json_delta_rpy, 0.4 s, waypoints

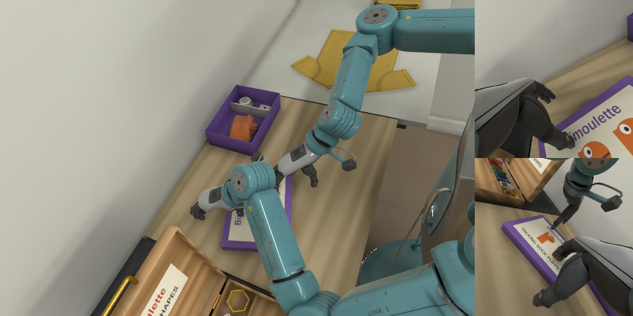R 454 87 833, -3 5 -100, 83 56 0, 84, tips 15 -3 124, 21 96 125, 4 97 125. L 590 235 833, 3 -6 -100, -90 -43 0, 84, tips 15 3 124, 21 -96 126, 4 -96 125. Base. Camera 266 492 1544, 41 -47 -78, -86 -49 -16

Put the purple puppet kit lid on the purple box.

{"right": {"position": {"x": 81.9, "y": -29.3, "z": -1.0}, "rotation": {"roll": 2.6, "pitch": 2.2, "yaw": -9.7}, "thumb": {"thumb_x": 0.1, "thumb_y": 0.0, "thumb_z": -0.2}, "index": {"index_x": 0.2, "index_y": -0.6, "index_z": 0.0}, "middle": {"middle_x": 0.1, "middle_y": 0.4, "middle_z": 0.3}}, "left": {"position": {"x": -82.0, "y": 38.0, "z": -0.6}, "rotation": {"roll": -2.8, "pitch": -0.7, "yaw": 1.3}, "grip": 0.88, "thumb": {"thumb_x": -0.4, "thumb_y": 0.6, "thumb_z": -0.1}, "index": {"index_x": 0.0, "index_y": -0.2, "index_z": 0.0}, "middle": {"middle_x": 0.0, "middle_y": -0.2, "middle_z": 0.0}}}
